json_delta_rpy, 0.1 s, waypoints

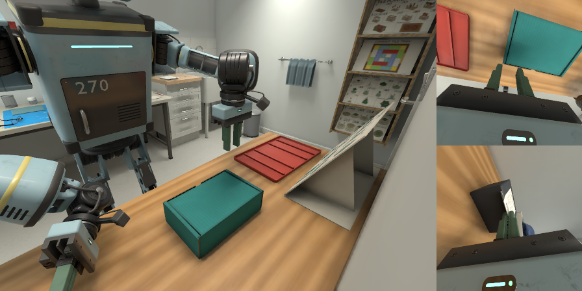R 573 -297 80, 85 -50 -16, 14 -9 99, 0. L 515 165 182, 0 1 -100, -2 -100 -1, 30. Base. Camera 854 -231 442, -63 63 -45, 71 71 1

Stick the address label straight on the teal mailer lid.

{"right": {"position": {"x": -9.1, "y": 4.4, "z": 45.7}, "rotation": {"roll": 0.6, "pitch": 1.0, "yaw": 0.3}}, "left": {"position": {"x": 0.6, "y": -0.3, "z": 0.7}}, "base": {"forward": -0.2, "left": 0.2, "turn_left": 0.0}}
